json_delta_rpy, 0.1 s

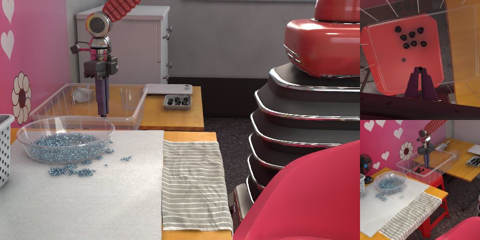R 747 32 88, -1 0 -100, -33 -94 0, 8. Camera 474 1390 504, 2 -95 -31, -100 -2 1

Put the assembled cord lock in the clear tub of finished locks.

{"arm": {"position": {"x": -0.1, "y": -0.1, "z": -10.9}, "grip": 0.00}}
